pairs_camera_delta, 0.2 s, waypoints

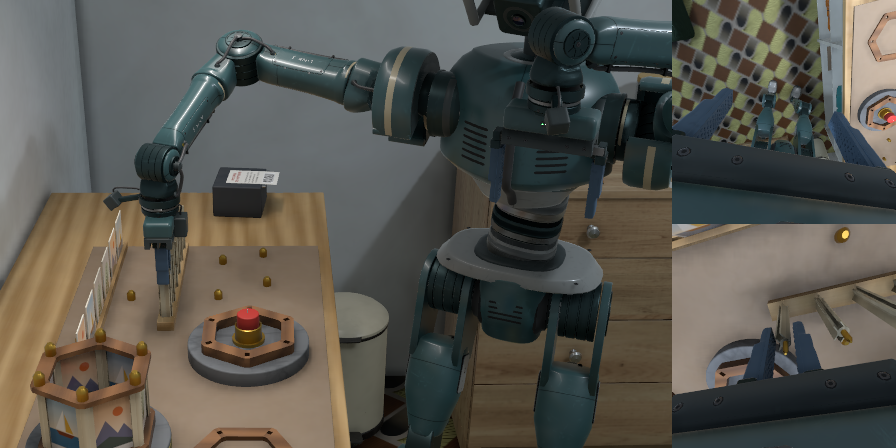R -303 87 1756, -2 91 42, -5 -42 91, 21. L 262 -31 1262, -2 91 42, -93 -18 33, 110. Base. Camera 934, 2 -91 -42

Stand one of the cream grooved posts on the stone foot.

R: position x=+0 y=-1 z=-1 grip=-11 | base forward=+0 left=+0 turn_left=+0.0
